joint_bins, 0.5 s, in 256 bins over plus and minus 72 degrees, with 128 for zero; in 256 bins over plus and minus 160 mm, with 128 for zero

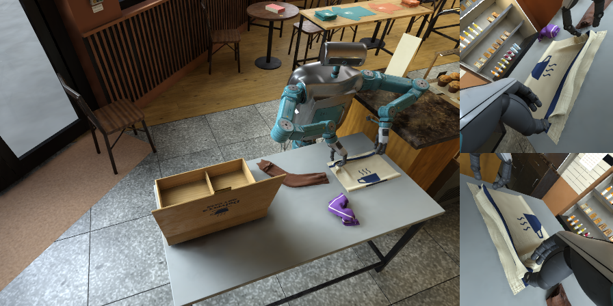R joints 103 42 -108 139 38 -71 84, 421 -91 45, 0 0 -100, 91 42 0, 28, tips 15 25 124, 21 68 125, 4 69 126. L joints 94 65 -99 142 40 -63 64, 422 180 46, 0 0 -100, -91 42 0, 28, tips 15 -25 124, 21 -68 125, 4 -68 125. Torso joints 197. Base. Camera 1227 -977 1162, -67 22 -70, 33 95 -2

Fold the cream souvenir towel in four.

140 124 140 122 151 122 126 75 128 128 128 128 128 128 128 128 128 145 126 135 124 151 120 127 75 128 128 128 128 128 128 128 128 128 128 128 128 128
